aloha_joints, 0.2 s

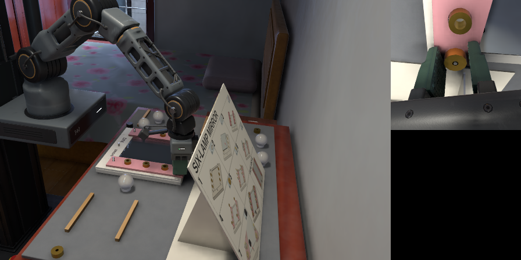R joints 20 46 84 0 49 -36, 557 -181 53, 0 0 -100, -28 96 0, 29. Torso joints 440. Base. Camera 716 -966 599, -13 87 -47, 98 18 6
[0.349, 0.811, 1.472, -0.002, 0.863, -0.633, 0.31, 0.440, 0.000, 0.000, 0.000]

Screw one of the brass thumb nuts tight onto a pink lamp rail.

[0.350, 0.816, 1.463, -0.001, 0.874, -1.132, 0.31, 0.440, 0.000, 0.000, 0.000]
